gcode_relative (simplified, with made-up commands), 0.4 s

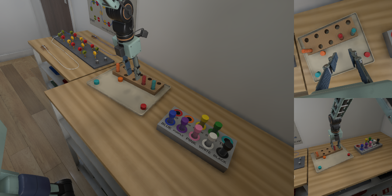R 553 320 121, 26 10 -96, 37 -93 0, 43. Base. Camera 287 -248 517, 41 64 -65, 89 -45 10

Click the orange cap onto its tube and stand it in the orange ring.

G91 G1 X-18.9 Y85.8 Z-32.1 A-0.1 B0.6 C5.1 S43.1
